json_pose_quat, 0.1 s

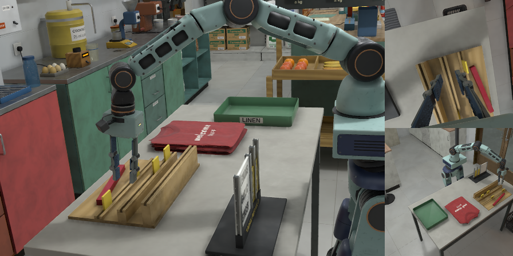R 657 241 955, 10 2 -100, 100 -2 10, 39. Base. Camera 90 1330 1498, 29 -90 -33, -96 -29 -7
{"arm": {"position": [0.657, 0.241, 0.955], "rotation": [0.028, 0.713, 0.699, 0.041], "gripper": 0.039}, "base": [0.000, 0.000, 0.000]}

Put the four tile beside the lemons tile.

{"arm": {"position": [0.695, 0.236, 0.935], "rotation": [0.038, 0.716, 0.696, 0.051]}}
